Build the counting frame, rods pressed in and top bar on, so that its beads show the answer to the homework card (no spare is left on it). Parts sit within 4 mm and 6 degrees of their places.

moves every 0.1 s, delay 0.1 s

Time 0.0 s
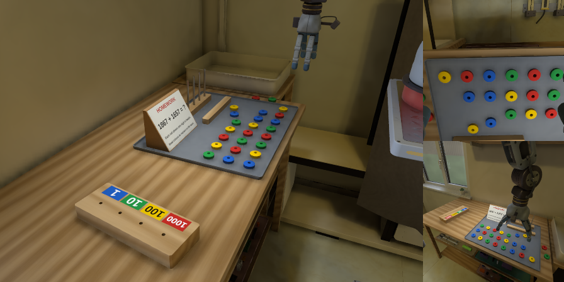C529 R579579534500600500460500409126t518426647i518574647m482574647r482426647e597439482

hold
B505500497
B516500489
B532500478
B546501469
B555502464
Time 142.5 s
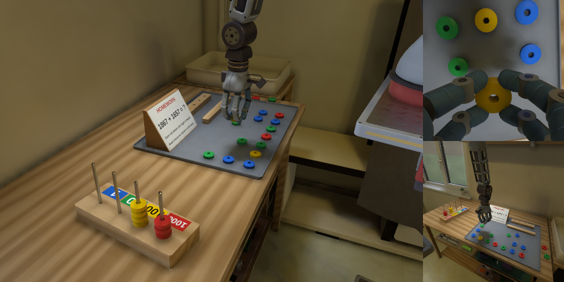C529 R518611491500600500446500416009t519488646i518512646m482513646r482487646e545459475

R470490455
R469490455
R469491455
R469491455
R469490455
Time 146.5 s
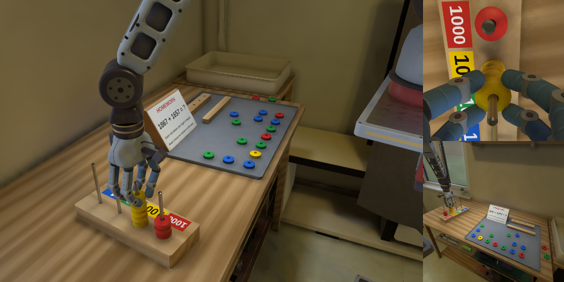C529 R460612398500600500446500416016t519484645i518516647m482516646r482483647e519476406

R509465520t499491501i500510500r500491500
R515474533i500505500r500495500
R519486542t500499501r500499501
R521498548
R522505548
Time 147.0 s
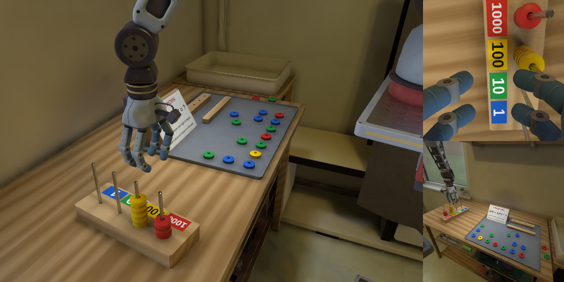C529 R467599414500600500446499416037t518474647i518526646m482525646r482473647e525462415

R522511548
R521514547
R521517547
R521518546
R520520545
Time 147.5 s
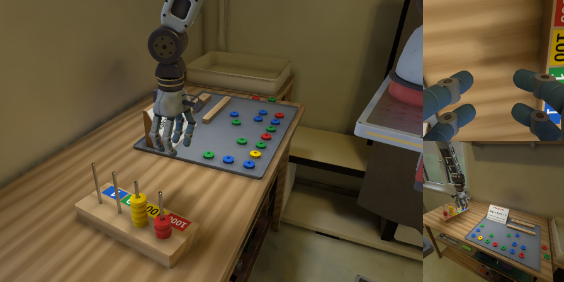C529 R479606439500600500446500416037t518474647i518526646m482526646r482474647e526461431

R519522545
R520523544
R520524544
R519525543
R519525543
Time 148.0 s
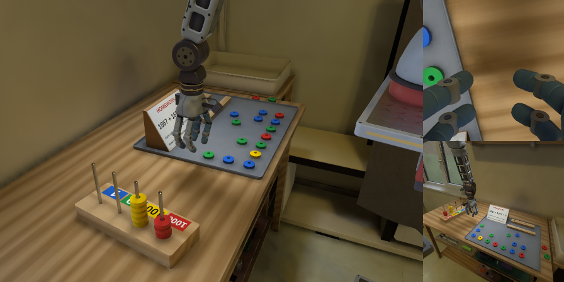C529 R489618463500600500446500416037t518474647i518526646m482526646r482474647e526468449

R519525542
R518524540
R514519532
R510512522
R505506511
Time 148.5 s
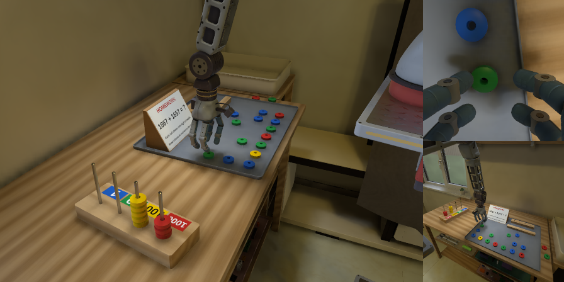C529 R498629483500600500446500416037t518474647i518526646m482526646r482474647e528478466

hold
R500500501
hold
hold
hold
R499509499t500504500i500497500m500498501r500504500
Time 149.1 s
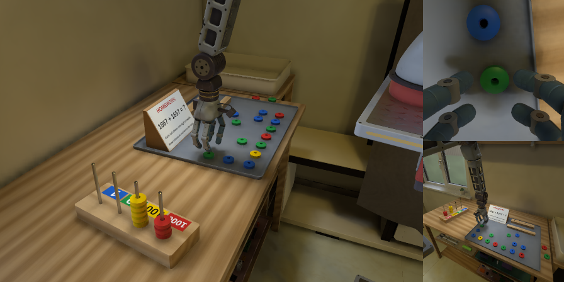C529 R499630485500600500446500416037t518474647i518526646m482526646r482474647e529479468

R499519499t500505500i500495500m500496501r500506500
R500522500t500505500
R501518500t500505500i500495500m500494500r500506500
R500513500t500505500i500496500m500494500r500506500
R500508500t500505500i500496500m500494500r500506500
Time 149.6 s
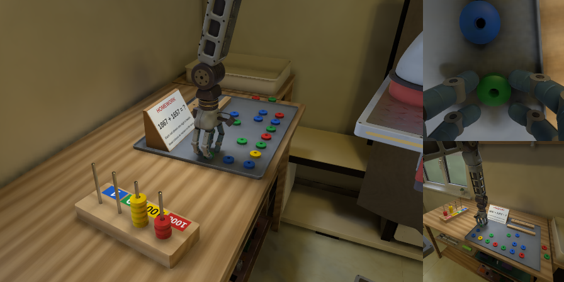C529 R499638484500600500446500416026t518480647i518522646m482522647r482480647e527486469

Rt500505500i500496500m500494500r500506500
Rt500505500i500496500m500494500r500506500
Rt500505500i500495500m500494500r500506500
R500499499t500502499i500497499m500496498r500504498
R499491498t500506497i500491496m500490495r500510495
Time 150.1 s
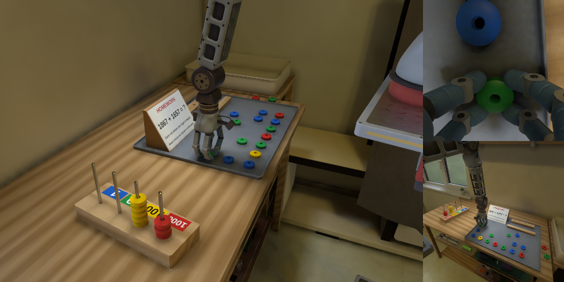C529 R499640484500600500446500416015t518487647i518517647m482515648r482486648e526488469

R496481495t500509495i500485493m500484492r500516492
R488473484t500510495i500484493m500484493r500516492
R479471473i500486494m500486494
R474470465i500487495r500515494
R472471462t499508497r500515494
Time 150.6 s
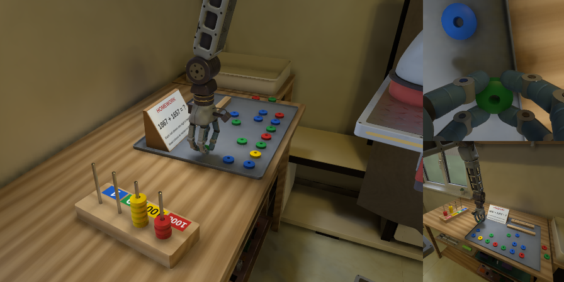C529 R494630478500600500446500416009t519489645i518514645m482512645r482489646e526479463

R470472460
R470473459
R470474459
R469474459
R469476458
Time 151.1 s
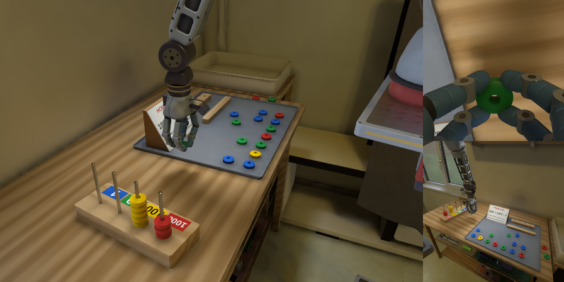C529 R478615457500600500446500416009t519490645i518514645m482511645r482489646e524470445

R468476458
R468478458
R468478458
R468480457
R468481457
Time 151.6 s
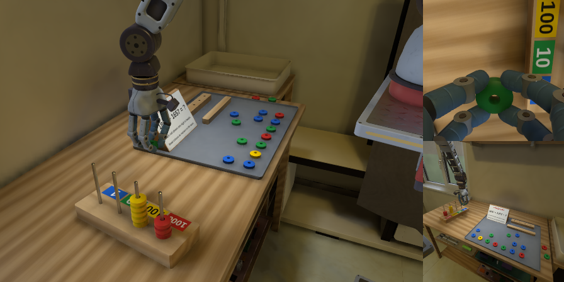C529 R462603434500600500446500416009t519489646i518514645m482512645r482489646e522467429

R468483457
R469485458
R475490466
R482494476
R490498488
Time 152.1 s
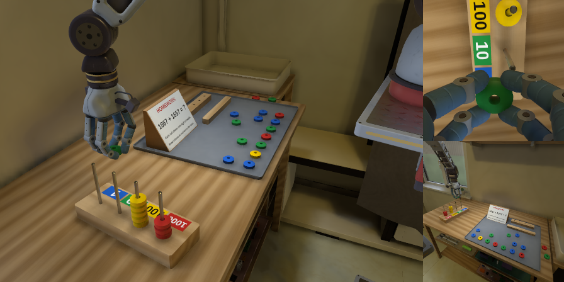C529 R446594412500600500446500416009t519489646i518514645m482512645r482489646e520472416

R496499495
hold
hold
R507510497
R512519493
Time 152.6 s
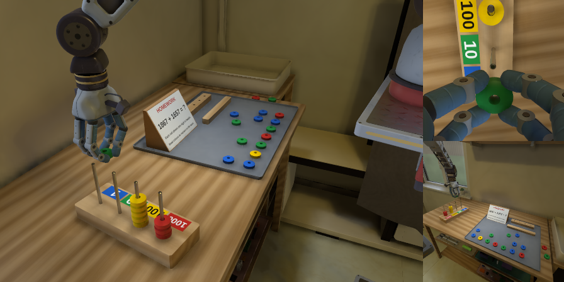C529 R443593409500600500446500416009t519489646i518514645m482512645r482489646e519474414

R510520494
R504516498
R500513500
R500511500i501487495m501487495r501516493
R500507500
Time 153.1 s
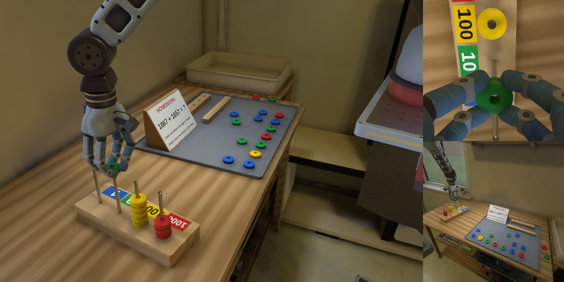C529 R446602407500600500446500416009t519489646i518514645m482512645r482489646e518477413

hold
hold
hold
R500520500t499504498i501493498m501493498r501508497
R500540500t500501500i500499500m500499500r500501500
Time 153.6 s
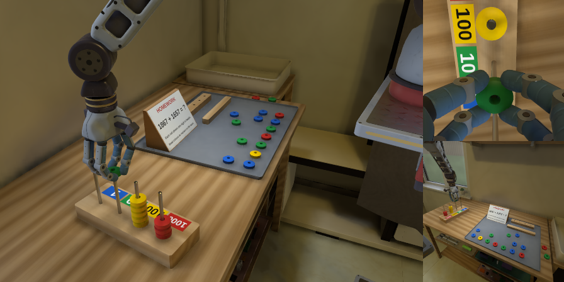C529 R446604407500600500446500416009t519489646i518514645m482512646r482489646e517479413

R500553500t500499500i500501500m500501500r500499500
R500548500
R500534500t500499499i500501499m500501499r500499499
R500514500
R500491500t500495500i500505500m500505500r500495500
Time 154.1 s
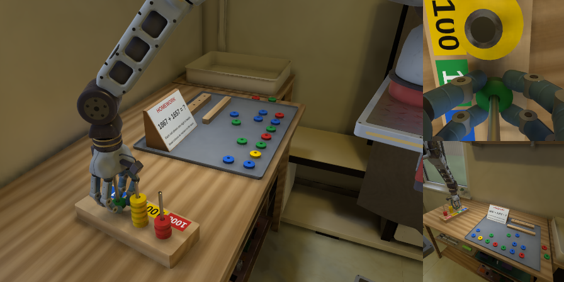C529 R447626407501600500446500416014t519487646i518516646m482514646r482487646e513496412

R500473500t499489501i500511501m500510500r500488500
R500456501t499485500i500512501m500513500r500486500
R503449504t499491501i500508501m500508501r500491501
R511451513t500497501i500502501
R519459522
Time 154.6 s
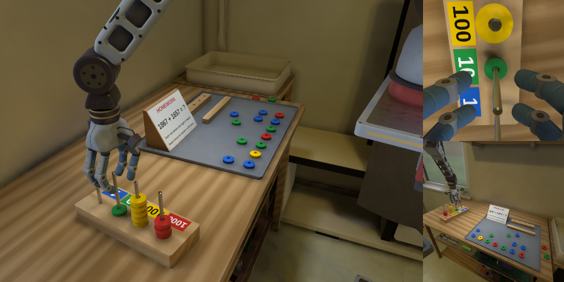C529 R447608408499600500446500416039t518473646i518528646m482526646r482474646e516483413

R527475533t500501500i500498500m500499500r500501500
R532490540
R535502543
R535507543
R535512543
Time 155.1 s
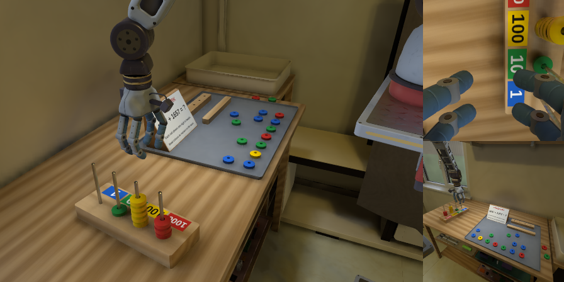C529 R463600427499600500446499416037t518474647i518527647m482526647r482474647e523465423

R535514543
R535515542
R534516542
R534517542
R534517542
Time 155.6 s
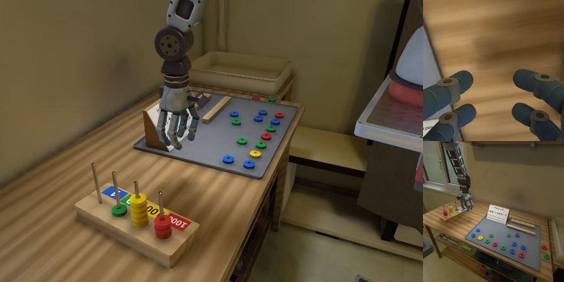C529 R481608450500600500446500416037t518474647i518526647m482526647r482474647e526462439

R534517541
R534517541
R534517542
R534517542
R534517542
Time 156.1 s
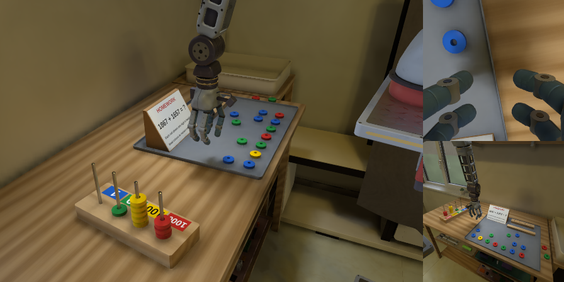C529 R499617473500600500446500416037t518474647i518526647m482526647r482474647e530465457

R534517541
R533517542
R533517542
R533515542
R532514539
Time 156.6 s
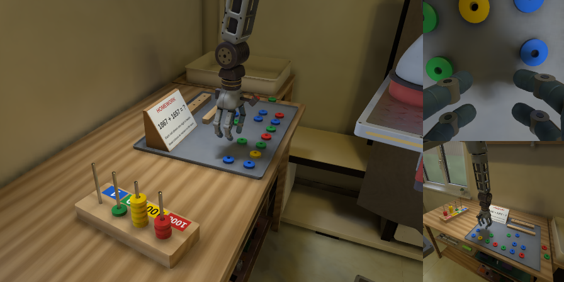C529 R517626495500600500446500416037t518474647i518526647m482526647r482474647e538472477

R526511532
R519508523
R510504512
hold
hold
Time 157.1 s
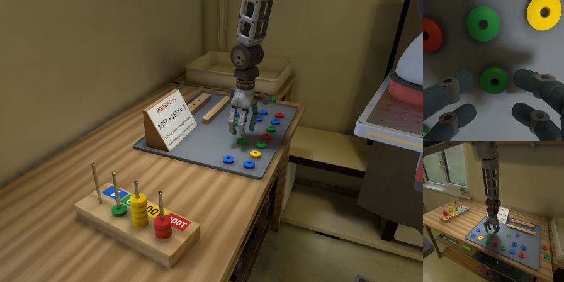C529 R528630508500600500446500416037t518474647i518526647m482526647r482474647e546476490

R499510500t500502500i500498500m500498500r500502500
R499519500t500505500i500495500m500495500r500505500
R499522499t500505500m500495500r500505500
R500518499t500505500i500495500m500495500r500505500
R500513500t500505500i500495500m500495500r500506500
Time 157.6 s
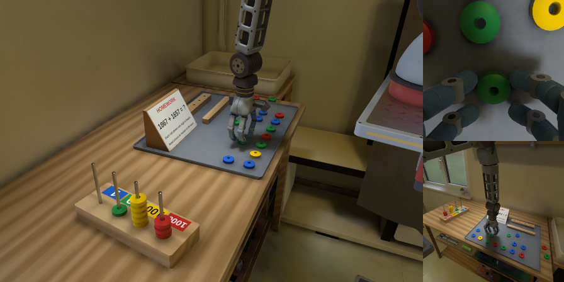C529 R527637507500600500446500416028t518478647i518522647m482522647r482478647e544482491

R500508500t500505500i500495500m500495500r500505500
Rt500505500i500495500m500495500r500506500
R500501500t500505500i500495500m500495500r500506500
Rt500505500i500495500m500495500r500505500
R500499500t500505500i500500499m500495500r500501500
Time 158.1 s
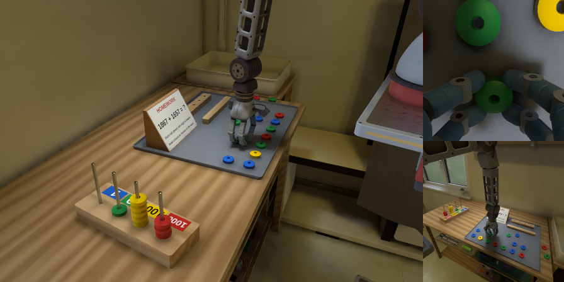C529 R527640508500600500446500416015t518486647i518516647m482515647r482485647e543485492

R499492498t500503499i500495498m500495498r500505498
R496483495t500507496i500488495m500489495r500512495
R487478485t500510495i500482493m500484492r500518492
R478478475t500510495
R471479465
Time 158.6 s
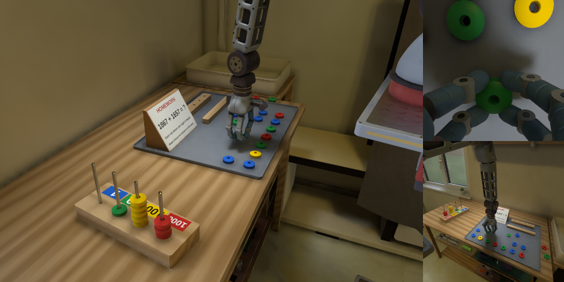C529 R525634505500600501446500416009t519489646i518514646m482512646r482487646e543480488

R468479462m500487495
R465479460
R466480460
R465481459
R465482460
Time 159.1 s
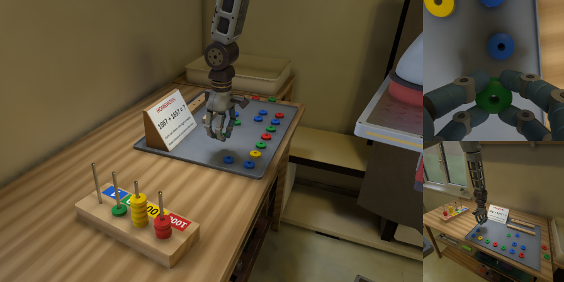C529 R506622483500600501446501416008t519490645i518513646m482512646r482488646e534470469

R465482460
R466482460
R465482459
R464483459
R465484459
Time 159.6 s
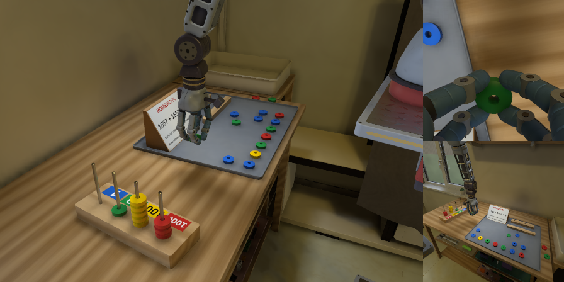C529 R487613461500600501446500416008t519490645i518513646m482511646r482488646e528465450

R465484460
R465483460
R464484459
R464484459
R465485459
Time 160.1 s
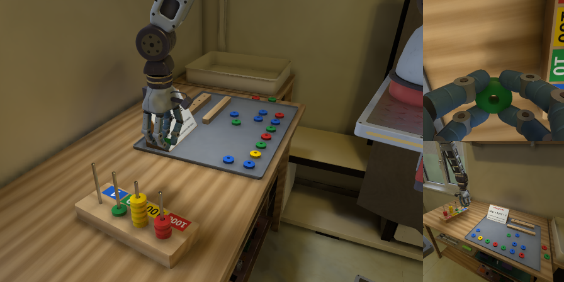C529 R469604439500600500446500416008t519490645i518513646m482511646r482488646e524464433

R465485459
R464486459
R464486460
R467487461
R473490468
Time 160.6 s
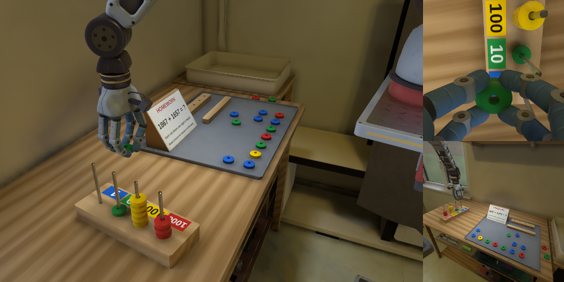C529 R450596417500600500446500416008t520489645i518513646m482511646r482488646e521469420

R481493478
R490497489
hold
Rt498508497i501486494m501487494r501516493
R500500500i501486494m501487494r501516493
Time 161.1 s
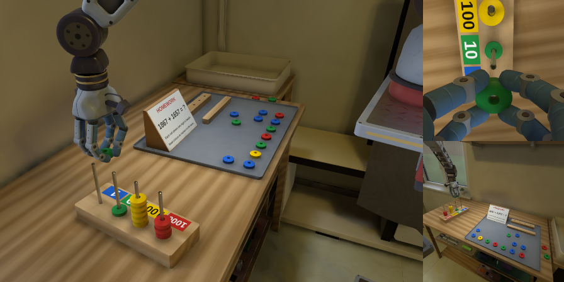C529 R443593409500600500446500416008t520489645i518513646m482511646r482488646e519474414

R501501499i501486494m501487494r501516493
R506510496i501486494m501487494r501516493
R511518493i501486494m501487494r501516493
R509520494i501486494m502487494r501516493
R504516498i502486494m502487494r502516493
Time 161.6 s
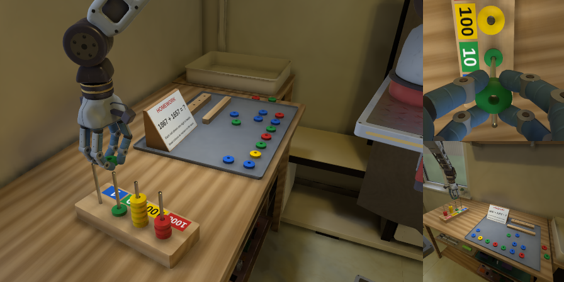C529 R446598407500600500446500416008t519489646i518513646m482512646r482488646e519475413

R500513500i502486494m502487494r502516493
R500510500i502486494m502487494r502516493
R500507500i502486494m502487494r502516493
Ri502486494m502487494r502516492
Ri502486494m502487494r502516492
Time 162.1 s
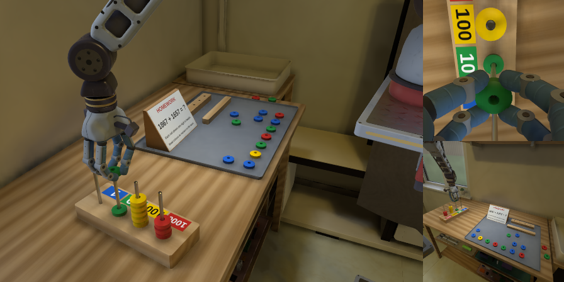C529 R446604407500600500446500416008t519489646i518513646m482512646r482488646e517479412

Ri502486494m502487494r502516493
R500503500t499506497i501489496m501490496r501512495
R500520500t500502499i500496499m500496499r500504499
R500539500t500499500i500501500m500501500r500499500
R500550500
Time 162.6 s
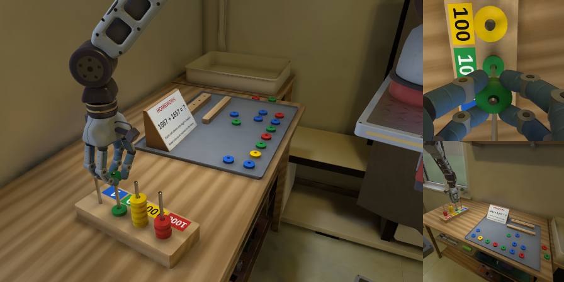C529 R446609407500600500446500416009t519488646i518514646m482512646r482487646e517481412

R500549500t500499500i500501500m500501500
R500534500r500499500
R500514500t499497500i500503500m500502500r500497500
R500490500t499492500i500508500m500507500r500493500
R501475500t499487500i500513500m500513500r500488500
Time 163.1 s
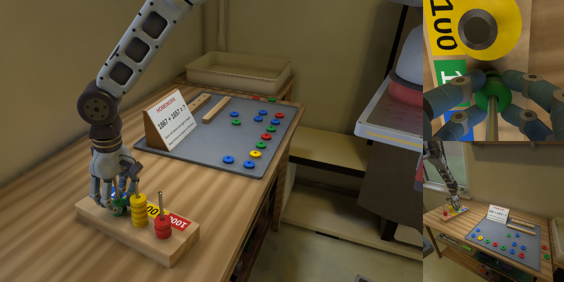C529 R446626407500600500446500416016t519485646i518516646m482515646r482484646e513496412

R501458501t499489500i500509500m500512500r500490500
R503451504t500495500i500504500m500507500r500494500
R509450510m500502500
R517457517
R526471527
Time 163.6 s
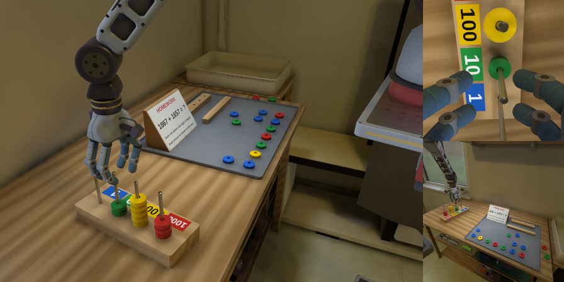C529 R449604410499600500446500416036t519474646i518526646m482527646r482474646e517478414

R533486535
R537501539
R538509538
R537515537
R536517537
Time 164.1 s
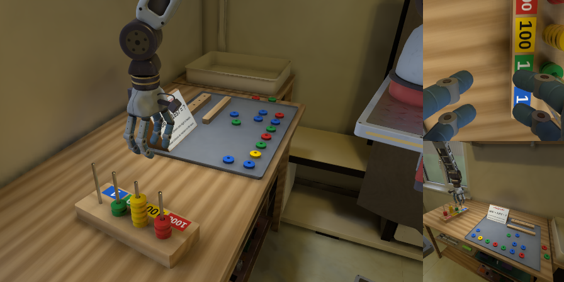C529 R467601428500600500446499416036t519474646i518526646m482527646r482474646e524463424

R536520537
R535521537
R535522536
R535522536
R535522536
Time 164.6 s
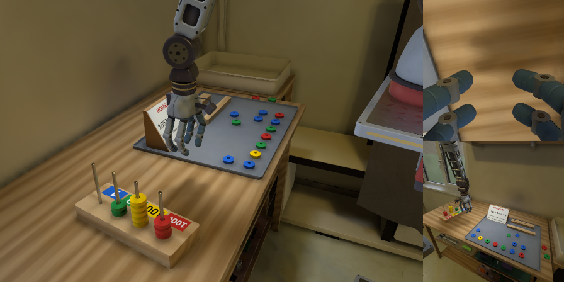C529 R486612448500600500446500416036t519474646i518526646m482527646r482474646e526463438

R534523536
R534523535
R534523535
R534522535
R532522533
